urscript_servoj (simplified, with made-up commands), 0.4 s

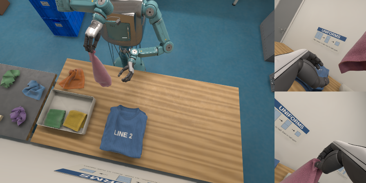R joints 131 2 -86 80 53 -101 83, 555 8 1353, 51 -14 -85, 82 -23 53, 1, tips 15 43 122, 19 59 125, 5 59 125. L joints 27 37 -56 123 -43 -62 149, 520 116 1013, 76 -61 -23, -65 -72 -23, 40, tips 15 -20 124, 21 -74 126, 4 -74 125. Torso joints 326. Base. Camera 980 336 1982, -36 -8 -93, -20 98 -1
right: servoj([2.2874, 0.0300, -1.4957, 1.3934, 0.9312, -1.7669, 1.4514])
right: rq_move(251)
right: set_thumb([0.015, 0.043, 0.122])
right: set_index([0.019, 0.059, 0.125])
right: set_middle([0.005, 0.059, 0.125])
left: servoj([0.4741, 0.6545, -0.9786, 2.1445, -0.7585, -1.0778, 2.5958])
left: rq_move(150)
left: set_thumb([0.015, -0.020, 0.124])
left: set_index([0.021, -0.074, 0.126])
left: set_middle([0.004, -0.074, 0.125])
set_torso([0.326])
set_base([0.000, 0.000, 0.0000])

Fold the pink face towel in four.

right: servoj([2.2905, 0.0457, -1.4826, 1.4172, 0.9364, -1.7568, 1.4405])
right: rq_move(255)
right: set_thumb([0.020, 0.073, 0.105])
right: set_index([0.020, 0.036, 0.114])
right: set_middle([0.005, 0.047, 0.120])
left: servoj([0.3778, 0.5979, -0.8333, 2.0917, -0.7271, -0.9070, 2.8001])
left: set_thumb([0.015, -0.019, 0.124])
left: set_index([0.021, -0.073, 0.126])
